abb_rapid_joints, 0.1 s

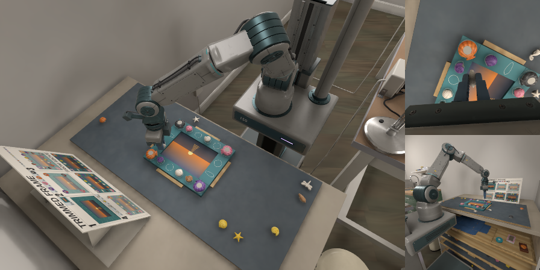R joints -11 36 -49 104 33 55 7, 510 -215 93, 1 0 -100, -86 -51 -1, 12. Torso joints 495. Base. Camera 817 228 864, -45 -37 -82, -59 81 -4
MoveAbsJ [-10.7,36.1,-49.4,103.8,33.3,55.1,6.5], vmax, fine, tool0;
g_MoveTo 11.8;
Set_torso [495.2];
Set_base [0.0,0.0,0.0];

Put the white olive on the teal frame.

MoveAbsJ [-19.8,33.8,-52.9,109.2,33.9,53.9,17.9], vmax, fine, tool0;
g_MoveTo 0.0;
